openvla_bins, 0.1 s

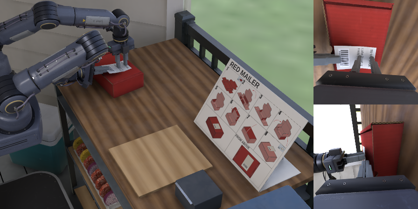R -225 -155 1950, 79 -16 59, -20 84 50, 0. L -157 -182 1989, -1 79 62, 82 -35 45, 26. Base. Camera 2043, 1 -78 -62

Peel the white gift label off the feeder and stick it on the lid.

128 128 128 128 128 128 35 128 128 128 128 128 128 60 128 128 128
